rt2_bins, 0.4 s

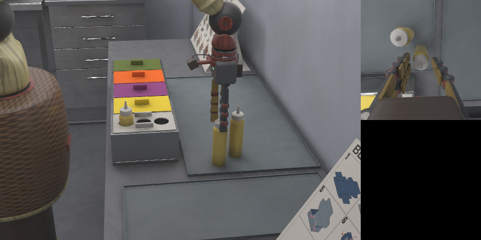R 631 -103 147, 1 0 -100, 4 -100 0, 48. Base. Camera 424 -1225 749, 8 88 -47, 100 -8 1

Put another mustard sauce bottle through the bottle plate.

0 128 129 129 128 128 128 201 128 128 128
